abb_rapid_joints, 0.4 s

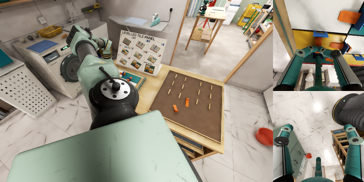R joints -8 101 12 114 -112 107 82, 345 -476 267, 0 0 -100, 0 100 0, 142, tips 0 -82 147, 71 41 147, -71 41 147. L joints 77 104 -122 56 -82 77 -91, 55 768 60, -10 -12 -99, 98 -20 -8, 12, tips 0 6 147, 9 -5 147, -23 -14 144. Torso joints 489. Base. Head 71 50. Camera 49 74 640, 21 61 -77, 95 -33 0
T_ROB_R: MoveAbsJ [-8.2,101.4,11.5,114.5,-112.3,106.9,82.3], vmax, fine, tool0;
T_ROB_R: g_MoveTo 142.1;
T_ROB_R: Set_thumb [0.0,-81.8,146.7];
T_ROB_R: Set_index [70.7,40.8,146.7];
T_ROB_R: Set_middle [-70.7,40.8,146.7];
T_ROB_L: MoveAbsJ [76.5,104.2,-121.5,56.0,-81.6,77.5,-91.4], vmax, fine, tool0;
T_ROB_L: g_MoveTo 12.4;
T_ROB_L: Set_thumb [0.0,5.7,147.5];
T_ROB_L: Set_index [8.6,-5.2,147.4];
T_ROB_L: Set_middle [-23.1,-13.7,143.5];
Set_torso [488.7];
Set_base [0.0,0.0,0.0];
Set_head [71.0,49.8];

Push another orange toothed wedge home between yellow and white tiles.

T_ROB_R: MoveAbsJ [-8.1,101.5,11.6,114.5,-112.3,106.9,82.3], vmax, fine, tool0;
T_ROB_L: MoveAbsJ [76.9,104.5,-122.2,56.6,-81.4,76.5,-91.0], vmax, fine, tool0;
T_ROB_L: g_MoveTo 0.0;
T_ROB_L: Set_thumb [0.0,0.7,144.7];
T_ROB_L: Set_index [2.0,-0.9,143.9];
T_ROB_L: Set_middle [-23.1,-13.6,145.5];
Set_base [-0.1,0.0,0.0];
Set_head [70.9,49.8];
